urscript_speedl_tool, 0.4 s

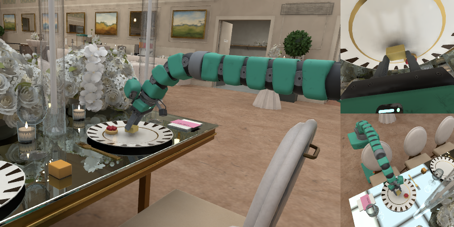R -130 293 1009, -46 87 18, -36 0 -93, 46. Camera 334, 2 23 97, 100 -7 0

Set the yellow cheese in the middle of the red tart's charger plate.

speedl(in_tool([0.008, 0.019, 0.005, 0.00, 0.00, 0.00]), a=5)
rq_move(158)
